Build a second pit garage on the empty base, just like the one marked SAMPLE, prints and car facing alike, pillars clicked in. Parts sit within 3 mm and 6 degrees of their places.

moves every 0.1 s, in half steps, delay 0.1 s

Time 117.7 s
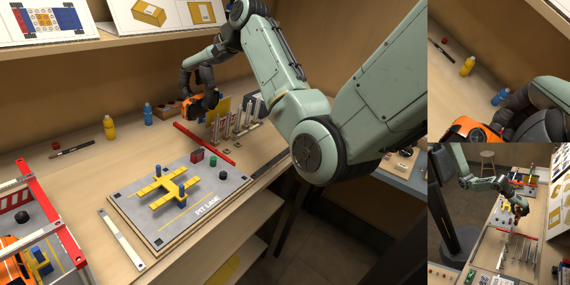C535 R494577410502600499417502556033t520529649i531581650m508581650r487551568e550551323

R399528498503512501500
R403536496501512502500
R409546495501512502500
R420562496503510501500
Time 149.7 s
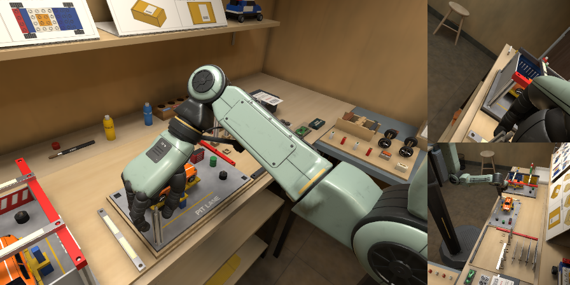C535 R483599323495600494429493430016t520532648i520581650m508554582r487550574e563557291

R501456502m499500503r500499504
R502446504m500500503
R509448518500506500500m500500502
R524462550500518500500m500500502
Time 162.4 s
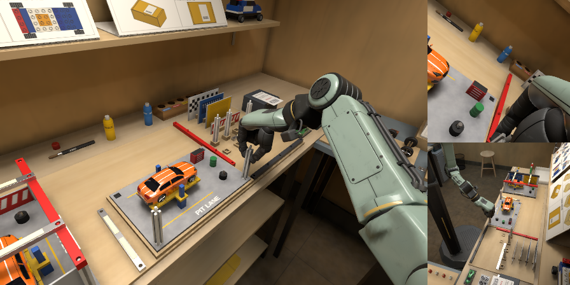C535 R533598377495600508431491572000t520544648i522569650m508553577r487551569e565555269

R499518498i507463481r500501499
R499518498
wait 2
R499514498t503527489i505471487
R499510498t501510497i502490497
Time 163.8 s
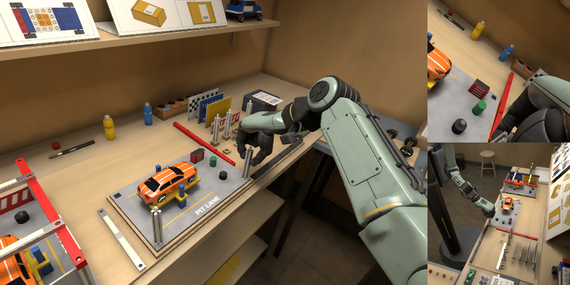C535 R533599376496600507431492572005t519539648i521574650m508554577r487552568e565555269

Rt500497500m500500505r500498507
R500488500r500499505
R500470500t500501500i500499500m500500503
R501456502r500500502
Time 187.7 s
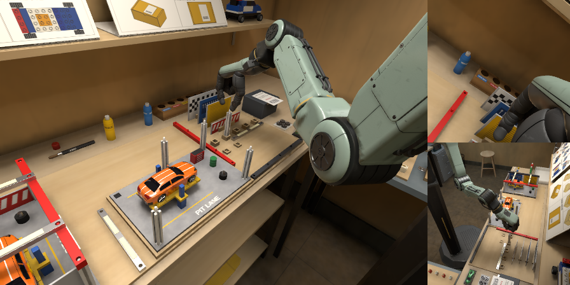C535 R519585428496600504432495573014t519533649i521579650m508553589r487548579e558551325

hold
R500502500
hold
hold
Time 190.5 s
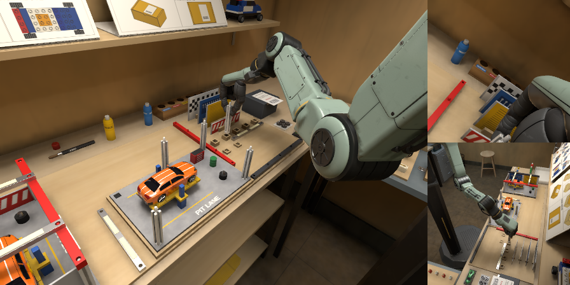C535 R521592430496600504433495574000t519543648i521571650m508553578r487550570e559551325

R494410496
R485404483m500500499r500501499
R472410465
R454428447
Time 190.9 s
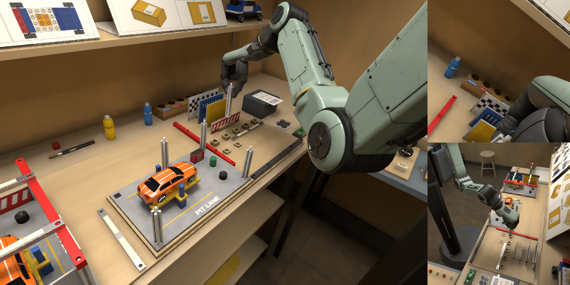C535 R519574429496600504433494574000t519543648i521571649m508554576r487551568e558550328

R438452432
R431478422
R427496418501498502500
R427504418
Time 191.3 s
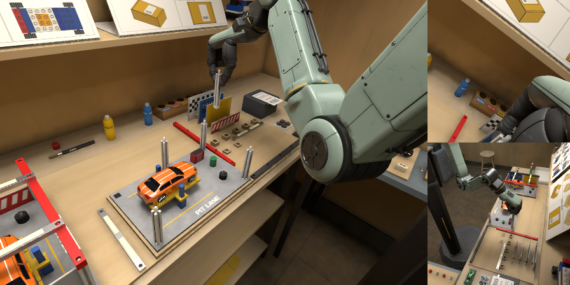C535 R507562415497600505433494574000t519543648i521571649m508554576r487551567e554551323

R430504419
R430504419
R430506419499500503500
R430506419
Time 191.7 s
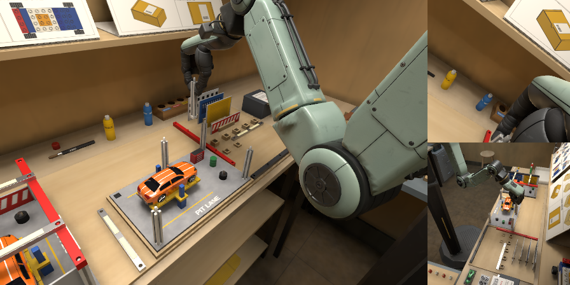C535 R491563397496600506433493574000t519543648i521571649m508554576r487551567e552554311

R430506419
R430504419
R430506419
R430508419
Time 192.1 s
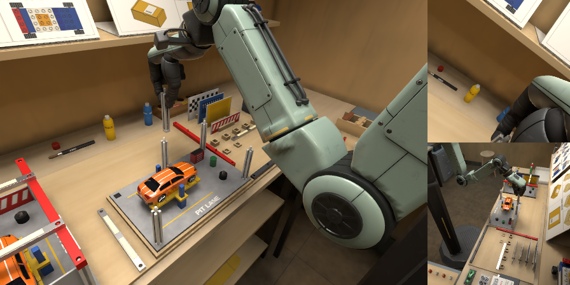C535 R475564378495600506433493574000t519543648i521571649m508554576r487551567e552556303

R430512420499500503500
R432526424
R439544429501498502500
R452568443
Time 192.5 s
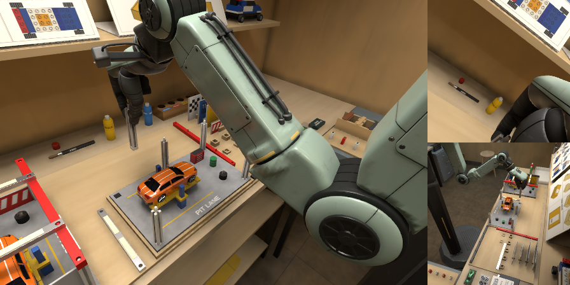C535 R462567363495600506434492574000t519543648i521571649m509554576r487551567e550556299

R466586461
R481586478
R494578492499500503500
R499558498
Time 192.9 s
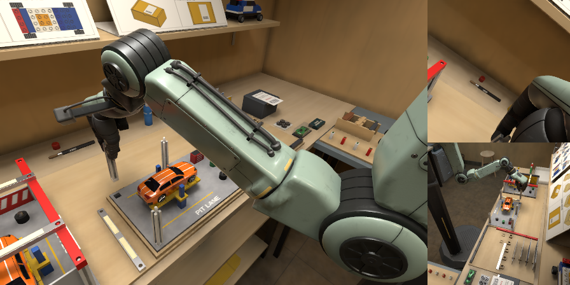C535 R452584351495600506433492574000t519543648i521571649m509554576r487551567e553557295

R501538502
R503518501
R503506501
hold
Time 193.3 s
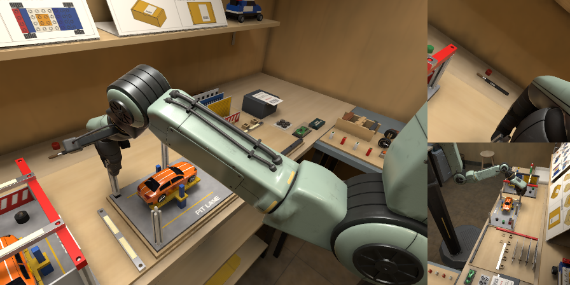C535 R452594351494600506433491574000t519543648i521571649m509554576r487551567e556557294

hold
hold
R499500503497498499500
R499502503495496498500
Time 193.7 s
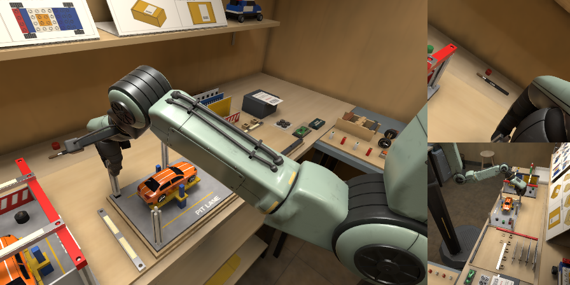C535 R452594351494600506433492574000t519543648i521571649m509554576r487551567e556557294

R499502503496498497500
R501504502
R500506500
R500508500
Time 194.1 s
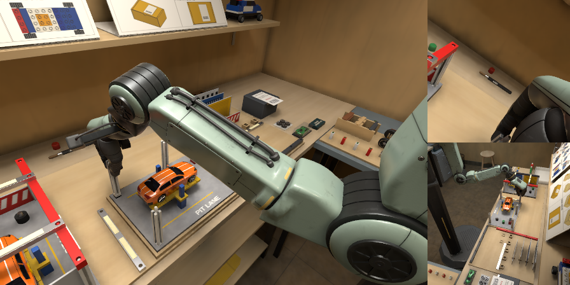C535 R452595352495600503432494573000t519543648i521571649m509554576r487551567e555557294

R500508500
R502510499
R502510499
R500508500
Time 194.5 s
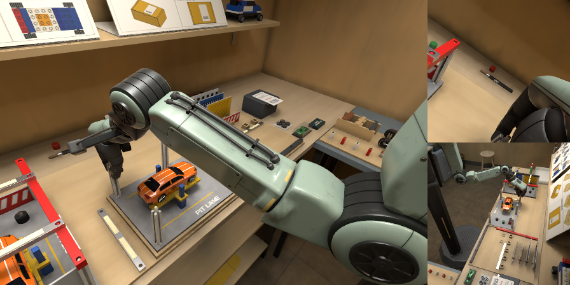C535 R452597351495600504432494573000t519543648i521571649m509554576r487551567e555557294

hold
R500504500
hold
hold
R500508500t503520493i503481493m500500501r500500501
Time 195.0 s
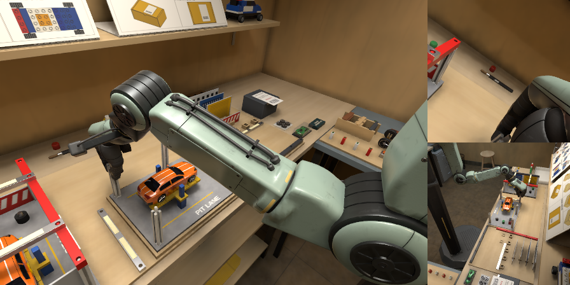C535 R452597352495600504432494573000t519543648i521571649m509554576r487551567e555557294

R500512500t505532486i506470486m500500502
R502516499t505535483i506466483m500500501
R502518499i507466483
R502520499t505534484m500500499
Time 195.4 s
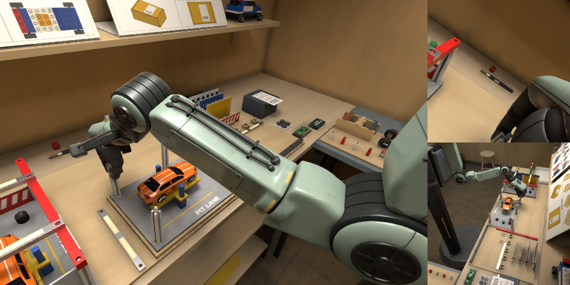C535 R451597352494600504432493573000t519545648i522571649m509554577r487551568e555557294

R502520499t505533485r500500499
R502520499
hold
Rt505534484
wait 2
R504516500t502518493i503482493
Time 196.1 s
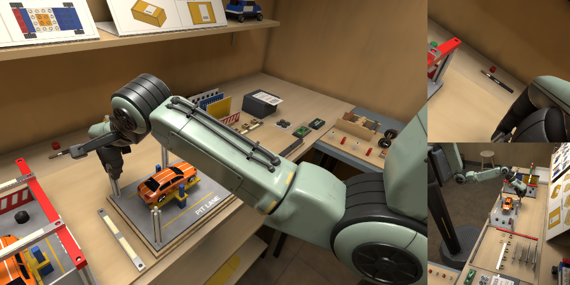C535 R451598352494600504432493573000t519545647i521571649m509554576r487551567e555557294

R503512501t501500500i500499500
Rt500499500i500501500
hold
Rt500500499
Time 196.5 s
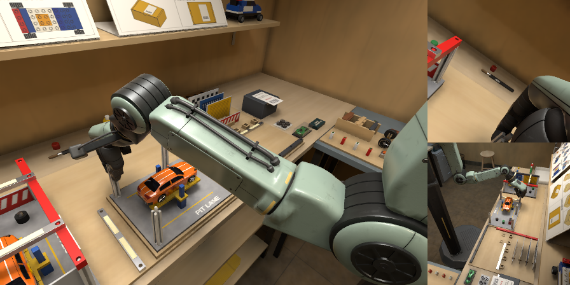C535 R451598352495600504432493573001t519543648i521572650m509554576r487551567e555557294

R502502499i500501500
Rt500496500i499505500m500500501r500500501
Rt500490501i498509500m500501504r500498506
Rt501490501i499508500m500499505
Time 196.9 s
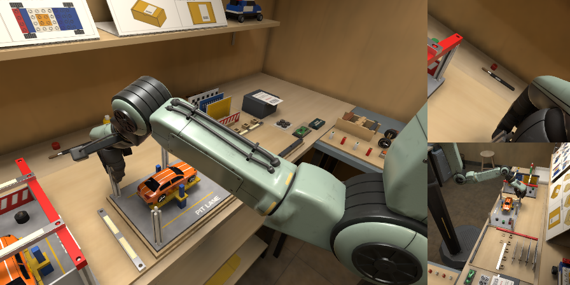C535 R452599351495600504432494573005t519541647i521576650m509554577r487551568e556557294

Rt501494501i500503501m499499509r500499506
R500492500i500499500m499499505r500499506
R500476500m499502504r500499506
R500460500t500499500i500499500m500500503
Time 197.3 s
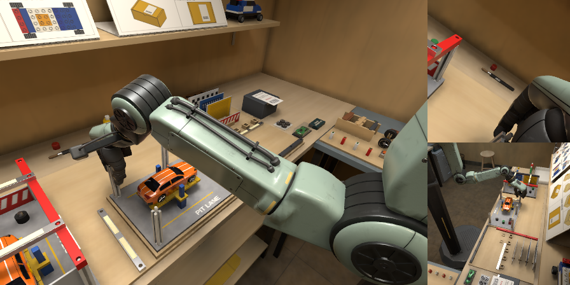C535 R452599351495600504432494573015t519533649i520581650m508553585r487549575e555557294

R499450498m500500503
R497454493501498493500m500500502r500500501
R493470481502498481500m500500502
R488484470505496473500
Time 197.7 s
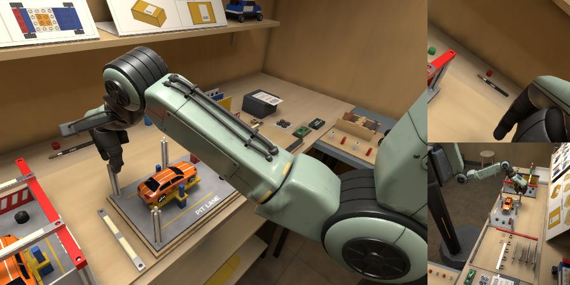C535 R452589351497600504431495573016t519532649i521581650m508553587r487548579e553557295

R487494464505494469500
R488502461506494466500m500500501
R488514461506492466500
R490534465505492469500
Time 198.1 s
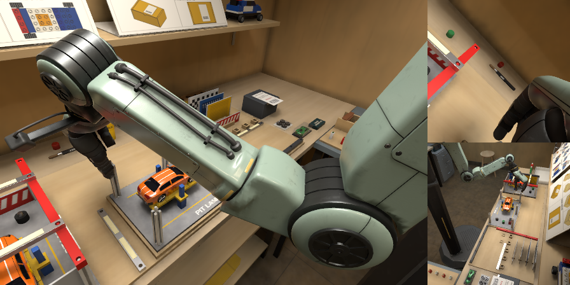C535 R450588343521597509429509570016t519532649i521580650m508553589r487548580e543555297

R491560469505492473500
R494578474503492479500
R497580484503496488500
R499570494
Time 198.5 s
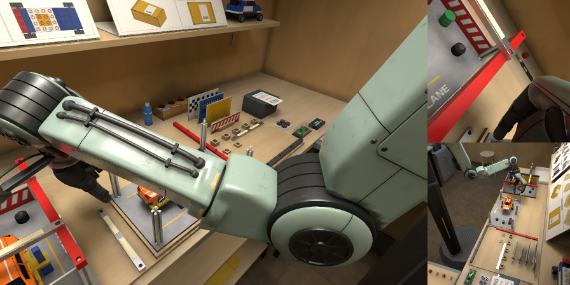C535 R449599337538591514428520566016t519532649i521580650m508553589r487548580e535553296

R499550498
R502530499
R502514499
R500504500
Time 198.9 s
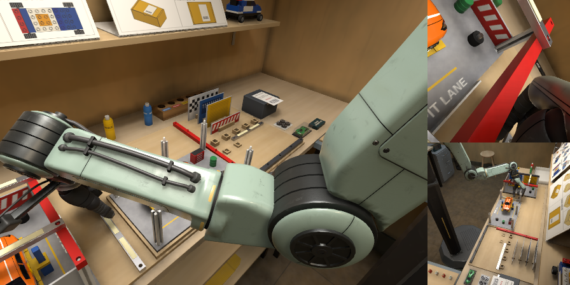C535 R449611336540591515428521566016t519532649i521580650m508553589r487548580e535553295

hold
hold
R500508500500498500500
R500516500
R501516502
